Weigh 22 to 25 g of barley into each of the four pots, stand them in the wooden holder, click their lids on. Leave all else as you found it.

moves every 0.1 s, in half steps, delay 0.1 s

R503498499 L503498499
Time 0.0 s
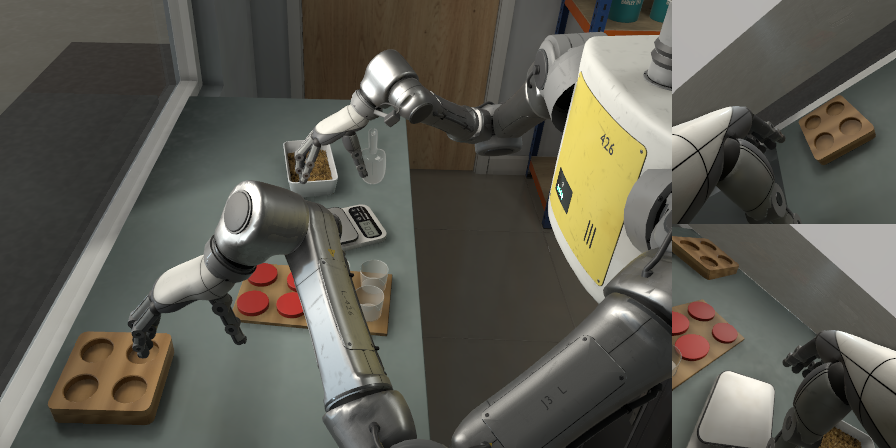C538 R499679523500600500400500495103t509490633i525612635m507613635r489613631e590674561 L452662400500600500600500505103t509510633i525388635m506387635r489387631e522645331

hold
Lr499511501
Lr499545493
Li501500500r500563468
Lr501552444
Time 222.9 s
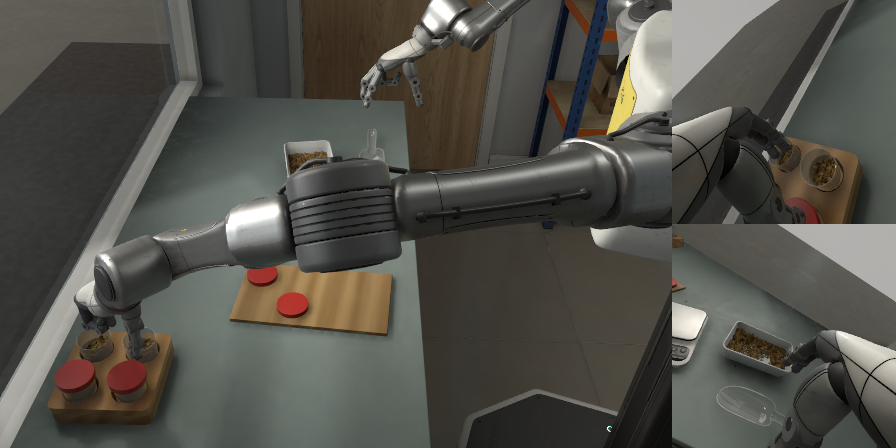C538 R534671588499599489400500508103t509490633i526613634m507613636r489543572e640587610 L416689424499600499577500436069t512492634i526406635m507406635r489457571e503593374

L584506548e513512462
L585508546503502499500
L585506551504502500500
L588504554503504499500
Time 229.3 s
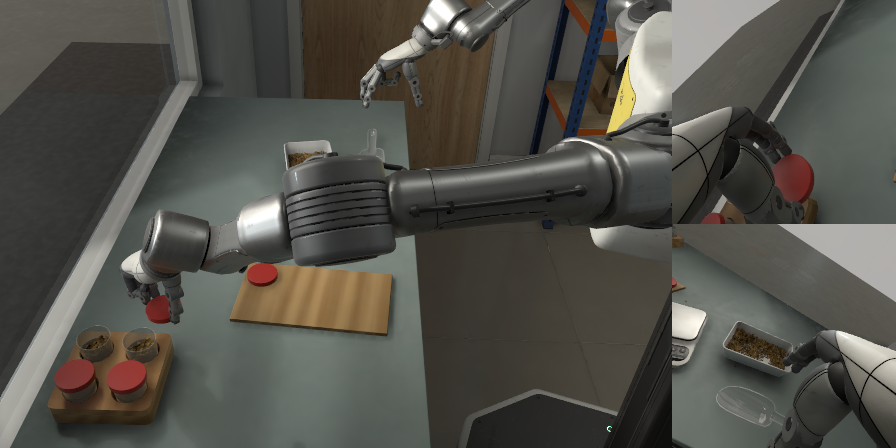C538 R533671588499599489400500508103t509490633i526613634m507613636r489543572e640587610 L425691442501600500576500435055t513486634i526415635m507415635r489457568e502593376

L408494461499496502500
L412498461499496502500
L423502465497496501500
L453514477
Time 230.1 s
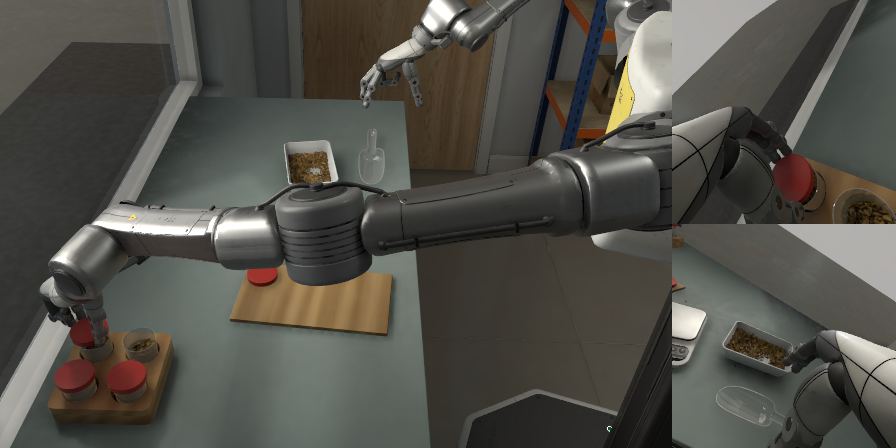C538 R533671588500599489400500508103t509490633i526613634m507613636r489543572e640587610 L399693432501600500578499437055t513486634i526415635m507415635r489457568e498614395

L504498500
hold
hold
hold
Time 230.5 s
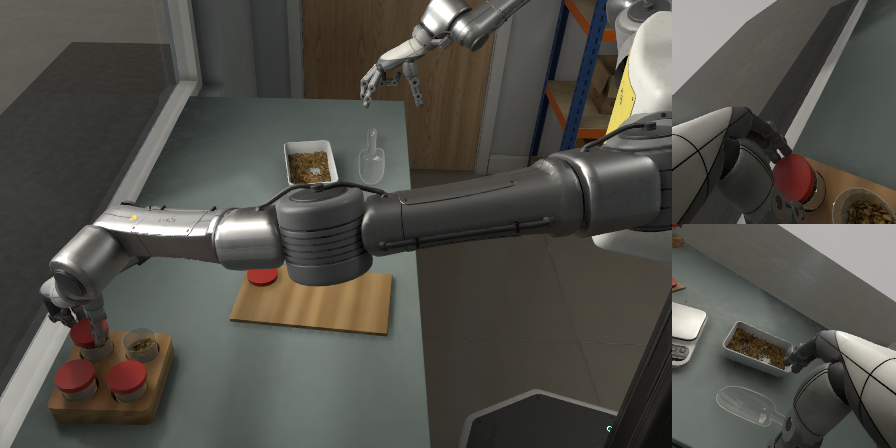C538 R533671588499599489400500508103t509490633i526613634m507613636r489543572e640587610 L399693432500600499578499437055t513486634i526415635m507415635r489457568e498615395

hold
L507496498
L510496497
hold
L507496498
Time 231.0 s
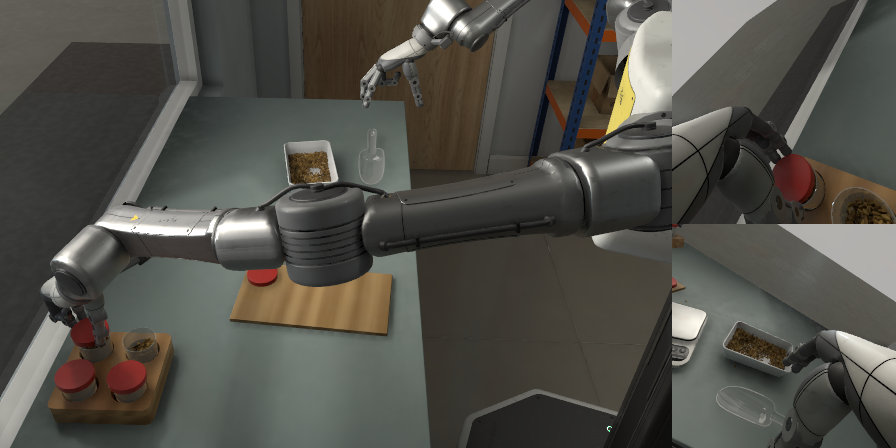C538 R533671588499599489400500508103t509490633i526613634m507613636r489543572e640587610 L399693432500600499578499437055t513486634i526415635m507415635r489457568e498614394

hold
hold
L504506500503500499500
L504516500
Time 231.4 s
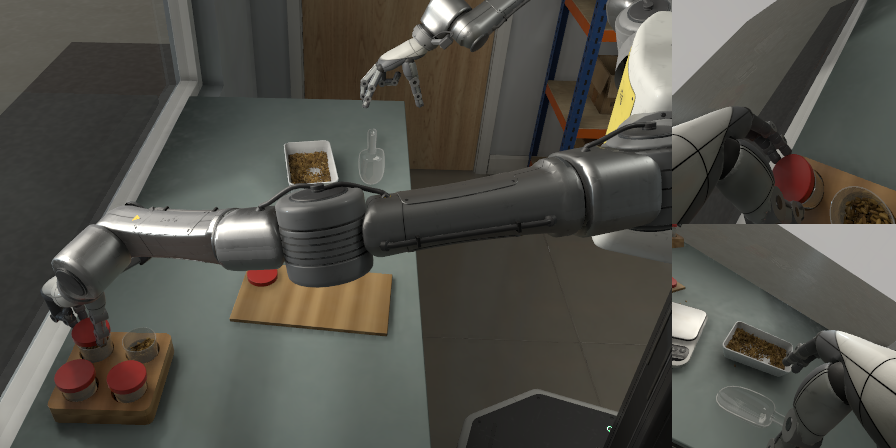C538 R533671588499599489400500508103t509490633i526613634m507613636r489543572e640587610 L400693432500600499578499437055t513486634i526415635m507415635r489457568e498614393

L506520502
L506516502
hold
hold
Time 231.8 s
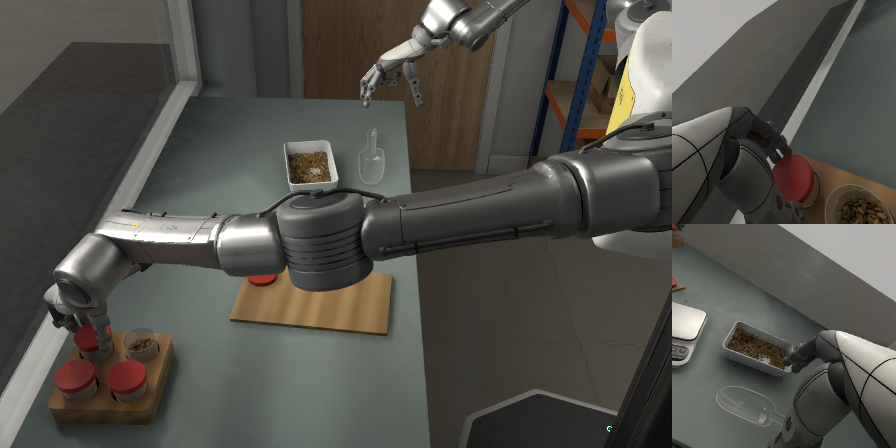C538 R533671588499599489400500508103t509490633i526613634m507613636r489543572e640587610 L400697433501600500578499437055t513486634i526415635m507415635r489457568e499617396

hold
L505500498
hold
Lt500494500i499503500m500503500r500499500
L504504500t501483498i499509499m500508498r500499499
L504510500t502470494i498515497m499514496r500499498
